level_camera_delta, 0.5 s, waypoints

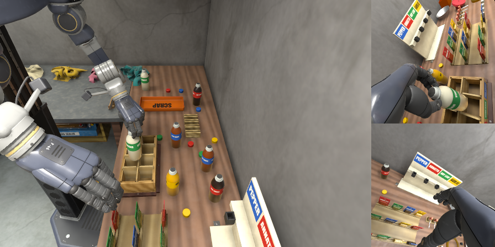R -174 385 239, 0 100 0, 99 0 -14, 96, tips 15 -12 123, 21 106 124, 4 106 125, -13 107 122, -28 104 102. L -178 584 606, 7 100 0, -68 5 73, 21, tips 15 -27 124, 24 -64 125, 6 -63 125, -10 -43 56, -22 -42 51. Base. Camera 834, 2 66 75, 100 -4 0

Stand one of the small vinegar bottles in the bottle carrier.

R500500500500500500500 L477510495500499500485t501488497i500507498m500506498r500500500l500500500
